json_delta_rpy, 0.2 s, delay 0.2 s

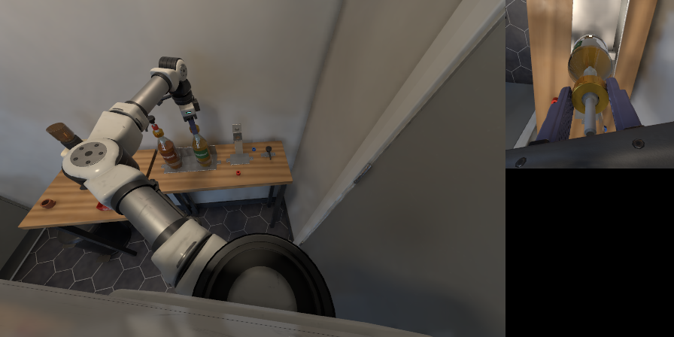R 771 316 231, 0 0 -100, 85 52 0, 37. Base. Camera 244 8 677, 61 7 -79, 12 -99 0

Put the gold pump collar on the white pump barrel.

{"arm": {"position": {"x": 1.2, "y": -0.7, "z": -0.2}, "rotation": {"roll": 0.0, "pitch": 0.0, "yaw": -22.6}, "grip": 0.26}}
